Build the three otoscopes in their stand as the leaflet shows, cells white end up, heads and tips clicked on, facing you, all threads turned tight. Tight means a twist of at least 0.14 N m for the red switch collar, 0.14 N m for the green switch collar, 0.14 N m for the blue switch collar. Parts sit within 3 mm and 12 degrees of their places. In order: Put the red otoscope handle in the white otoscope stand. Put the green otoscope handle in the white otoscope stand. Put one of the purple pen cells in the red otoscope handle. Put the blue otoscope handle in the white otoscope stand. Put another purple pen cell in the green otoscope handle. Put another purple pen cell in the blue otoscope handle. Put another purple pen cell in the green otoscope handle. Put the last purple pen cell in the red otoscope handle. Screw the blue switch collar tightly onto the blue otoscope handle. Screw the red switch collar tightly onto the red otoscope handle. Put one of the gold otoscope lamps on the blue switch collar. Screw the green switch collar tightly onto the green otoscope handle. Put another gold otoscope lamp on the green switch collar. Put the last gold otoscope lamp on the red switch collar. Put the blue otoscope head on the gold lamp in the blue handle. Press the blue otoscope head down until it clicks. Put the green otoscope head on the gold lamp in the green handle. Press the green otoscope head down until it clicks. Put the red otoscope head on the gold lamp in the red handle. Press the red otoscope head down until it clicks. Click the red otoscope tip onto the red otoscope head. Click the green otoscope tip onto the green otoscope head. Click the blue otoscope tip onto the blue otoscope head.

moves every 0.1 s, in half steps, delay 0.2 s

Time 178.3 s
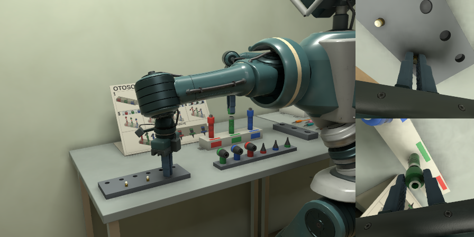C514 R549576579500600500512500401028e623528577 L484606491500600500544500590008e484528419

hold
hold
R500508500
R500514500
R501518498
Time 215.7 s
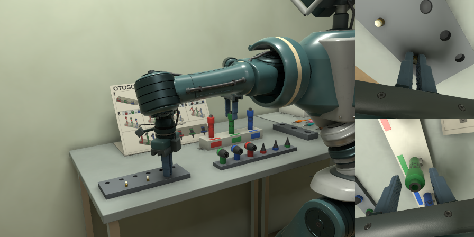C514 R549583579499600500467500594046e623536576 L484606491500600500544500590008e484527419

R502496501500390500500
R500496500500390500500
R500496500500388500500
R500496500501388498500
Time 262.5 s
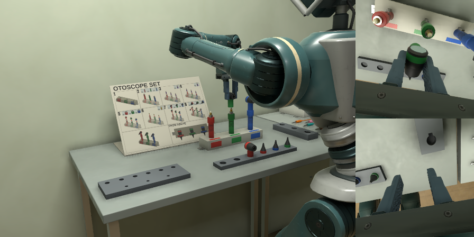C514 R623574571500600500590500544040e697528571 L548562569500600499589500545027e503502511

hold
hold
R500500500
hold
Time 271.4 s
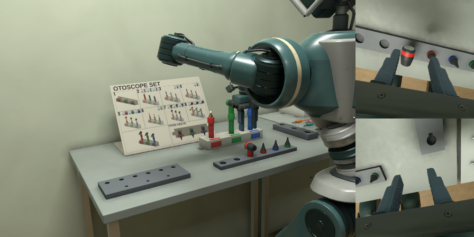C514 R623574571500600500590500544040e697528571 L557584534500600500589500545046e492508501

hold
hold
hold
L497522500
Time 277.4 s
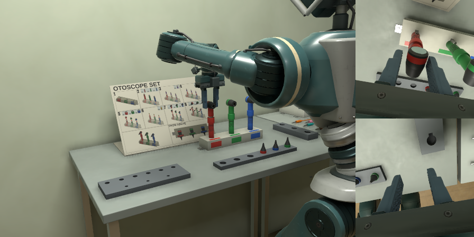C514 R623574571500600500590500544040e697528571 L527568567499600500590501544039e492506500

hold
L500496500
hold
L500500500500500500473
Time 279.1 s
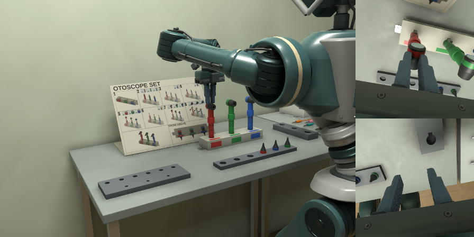C514 R623574570500600500590500544040e697528571 L527565568499600502590499544013e492505500

L495538496
L497518498e507498508
L498508499
L500506500
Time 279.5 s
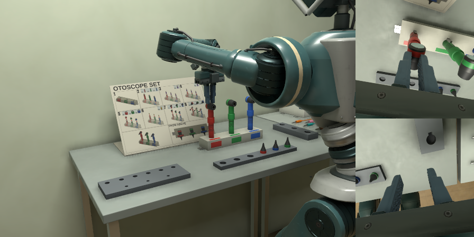C514 R623574570500600500590500544040e697528571 L527565568500600503590499544013e491505499

hold
hold
L498508499499500502500
R489504494498500499500 L498498499499500502534
R470512483495500496500 L500480497
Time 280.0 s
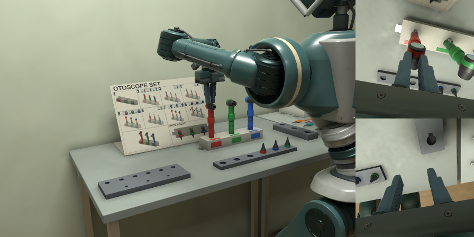C514 R623574571500600500590500544040e697528571 L527565568499600501590500544012e492504500

R448520466494500495500e435506534 L501462498498500499500
R430526453491500496500 L504454495500500497500
R419528447488500496500 L504462495
R415532444485500494500
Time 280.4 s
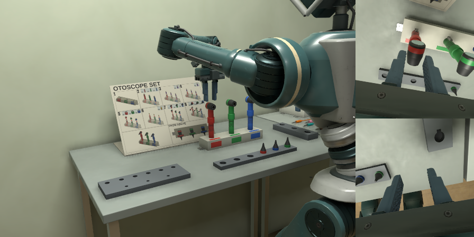C514 R617577567502600497590499544040e690529575 L527561567499600500590501544033e493502500

R412532444486500492500 L500496500
R412532444488500493500
R415530444488500496500
R415530444486500495500
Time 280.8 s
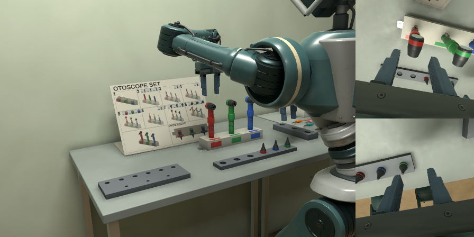C514 R599583556507599488590499544040e667534582 L527556567500600500590500544046e493500499

R416530445486500495500
R418532446489500494500
R431532456492500497500
R448530466491500498500
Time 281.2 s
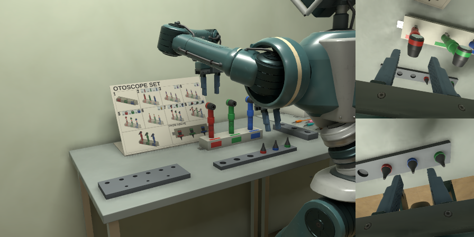C514 R581589544512597478590499545040e645540581 L527556567500600500590500544046e493500499

R472524481
R488512493
R498504499500500500500
hold
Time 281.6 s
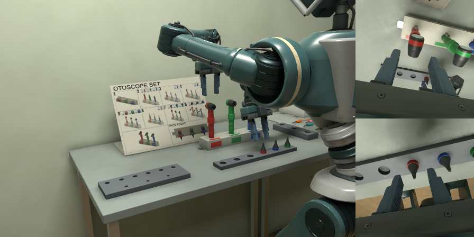C514 R570595537514595473590499545040e632545577 L527556567500600500590500544046e493500499

hold
hold
R505518494
R510538487498500499500
R509546484
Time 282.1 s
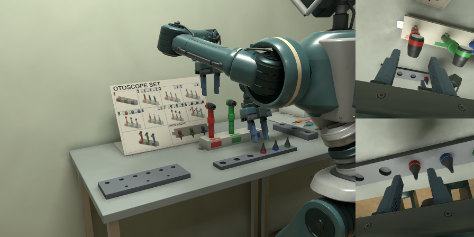C514 R569596537514595473589499545040e632545577 L527556567500600500590500544046e493500499

R507542488
R503526492
hold
hold
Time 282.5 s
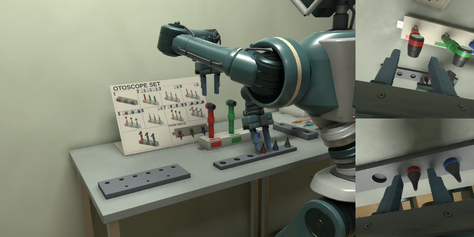C514 R571604534515595472589499545040e633549576 L527556567500600500590500544046e493500499

R500500500500500500460
hold
hold
hold
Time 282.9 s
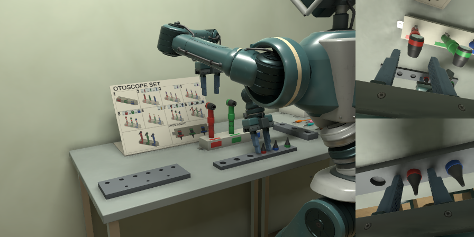C514 R571605533515595472589499545036e633550576 L527556567500600500590500544046e493500499

hold
hold
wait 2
R499482502502500501500
R496466502505500504500 L502500501
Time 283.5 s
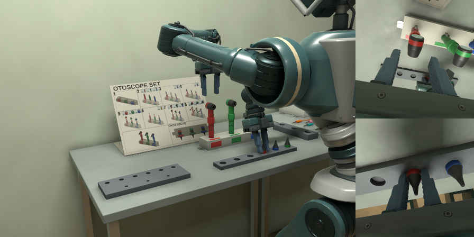C514 R571605533515595472589499545021e633550576 L527556567500600500590500544046e493500499

R486466505516500509500
R477472508525500514500
R467472511531500515500
R460470513532500517500
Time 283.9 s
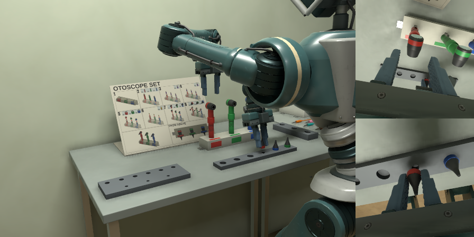C514 R569600534510597480590500545021e632547577 L528556567500600500590500544046e493500499

R458470513534500518500
R458472513532500517500 L500504500
R460472513532500517500 L500520500
R462472514534500518500 L500538500
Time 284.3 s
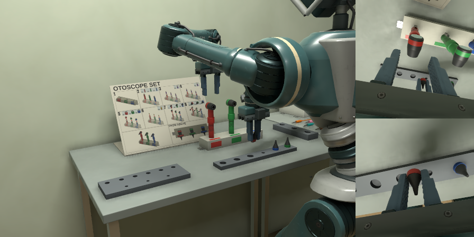C514 R561594537499600503590500545021e626540576 L528556567500600500590500544046e493500499

R463472513534500518500 L498550499
R463472513532500517500 L500552500
R463472513534500515500 L500548500
R462470514532498517500 L500540500500500500460
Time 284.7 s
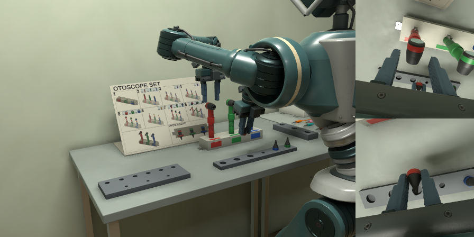C514 R553588540486595527590500544021e618533574 L528564567500600500590500544046e492503500

R464470515534498518500 L500524500500500500460
R465470517534500518500 L500508500500500500460
R467470518532500517500 L500500500500500500465
R467470521532500517500
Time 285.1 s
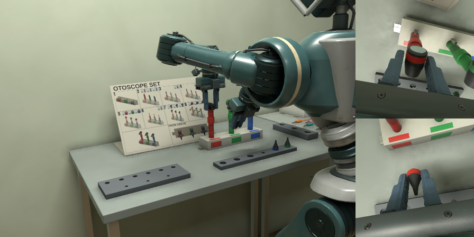C514 R545581543475583549589500545021e611526570 L528571567500600500590500544030e492507500

R469472522534500518500
R472472524534500518500
R474472525532500517500
R475472526532500517500
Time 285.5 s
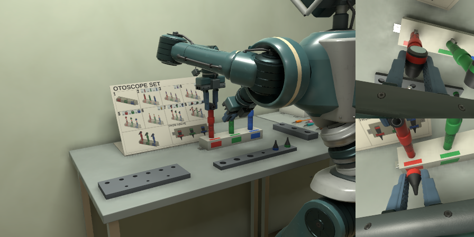C514 R539575547466565568590500544021e605521565 L528571567500600500590500544027e492507500

R478474526532500517500
R481478526531500515500
R486482522524500511500
R490486517518500509500
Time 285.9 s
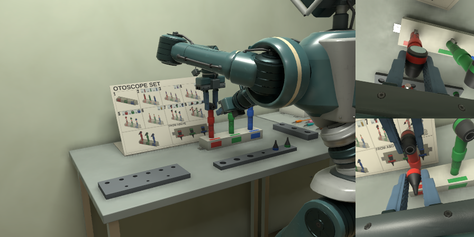C514 R534570553460543581590500544021e601517561 L528571567500600500590500544027e492507500

R496492509
hold
hold
hold
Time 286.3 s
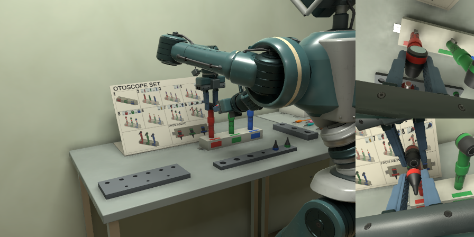C514 R532567556458532585590499544021e599516559 L528571567500600500590500544027e492507500

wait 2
R494498511
R492498521
R490498523500502500500
R491498518
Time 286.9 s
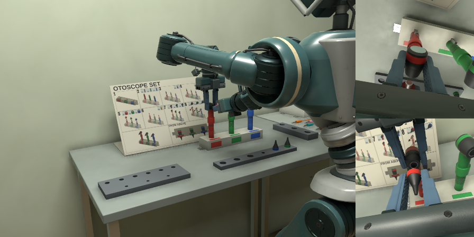C514 R531567557458532585590500544021e599516560 L528571567500600500590500544027e492507500

R491500516
R494500515 L501500498
R495500514 L502500497
R492500517 L503500492
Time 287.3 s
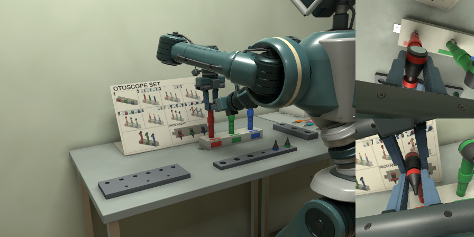C514 R530567561459532585590500544021e600515560 L527571567500600500590500544027e492507500

R493500520 L504500491
R493500520 L508500489
R494500521 L508500489
hold
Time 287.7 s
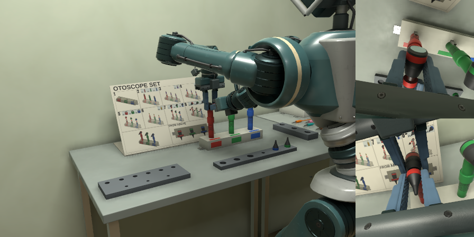C514 R529567561458532585590500544021e600515560 L527571567500600501590499545027e491507500

R495500516 L507500490
R499500512 L506500492
R500500510 L505500494
R501500506
L504500495
hold
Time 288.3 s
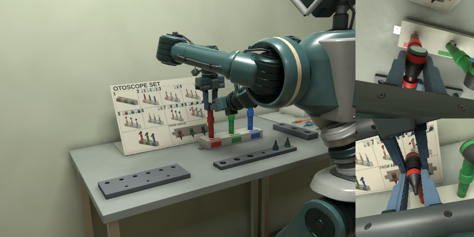C514 R529567561458532585590500544021e600515561 L527571567499600501590500545027e491507500

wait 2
R500500507
R497502510 L505500494
R495502514 Le501492498
R494502518 L506500489
R493502522 L508500486
R491500526 L511500486
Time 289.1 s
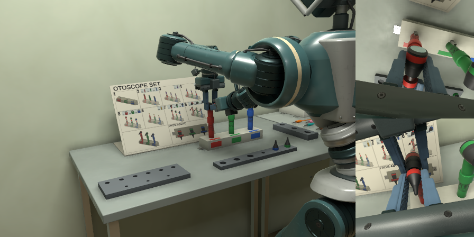C514 R529567561458532585590500544021e600515560 L527571567499600501590500544027e492507500

R491500528502502501500e507508508 L512500484
hold
hold
R498494513 L510502487
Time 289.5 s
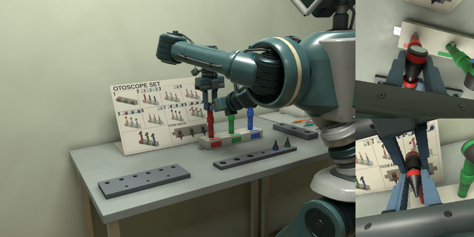C514 R529567562458533584589499545021e601515561 L527571568499600502589500545027e491507500

R503494502 L507506490
R503494502 L504506495
R503494500 L501506498
hold
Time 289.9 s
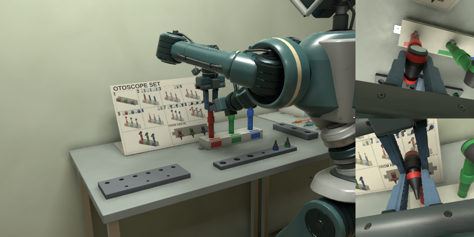C514 R529568562458533585590500544021e601516561 L527570567499600502590500544027e491506500

hold
R501494498503500500519 L500504500498500499519
hold
L500502500
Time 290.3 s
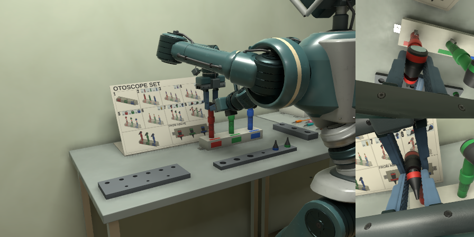C514 R529568562458533585590500544021e601516561 L528570567499600501590500544027e492506500

hold
hold
hold
R500500500502500501500
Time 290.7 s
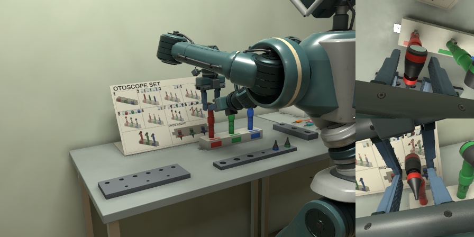C514 R529567562458532585590499544040e601515561 L528571567500600500590500544046e492507500

R500502500506500505500 L496500505494500498500
R501506498514500508500 L494500508491500496500
R500506500516500509500
R498504499514498508500
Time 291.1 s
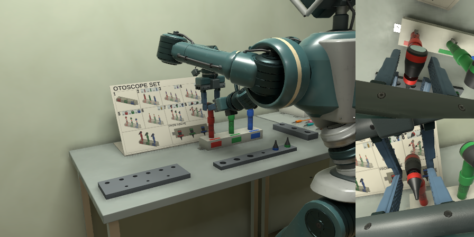C514 R529567562458530586590499544040e600516560 L527571567500600499590500544046e492507501

R501502498509498504500
R501502498
hold
R500500500500500500460 L500500500500500500460
